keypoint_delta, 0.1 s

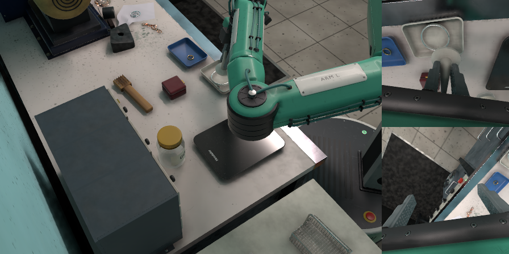R 163 591 1157, 0 100 0, -22 0 -98, 110. L 89 786 837, -26 96 -9, 31 -1 -95, 19. Camera 893, -2 80 60, 100 2 0

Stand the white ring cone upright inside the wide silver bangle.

R500500500 L499528527493501520505500484
